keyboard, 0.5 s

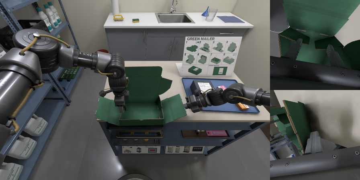R 251 592 382, -77 64 7, 64 77 0, 0. L -75 562 388, 1 100 3, 0 -3 100, 67. Base. Head 0 48. Camera 1524, 0 74 67, 100 0 0

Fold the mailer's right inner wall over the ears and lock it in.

R> a21 r23 s1 i1 z28 L> z2
